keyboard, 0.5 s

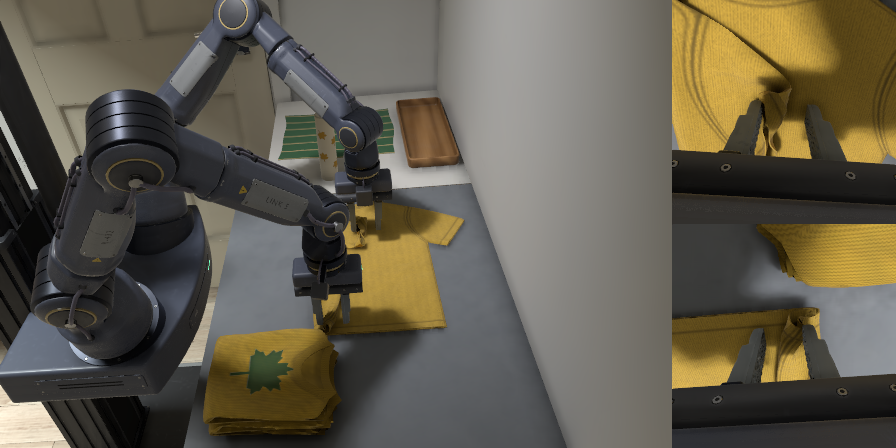R -65 730 692, 0 100 0, -100 0 -1, 34. L 3 734 952, 0 100 0, 100 0 1, 40. Base. Camera 1538, -5 61 79, 100 8 0

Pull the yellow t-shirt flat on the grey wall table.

R> d22 f2 w1 L> d29 w1
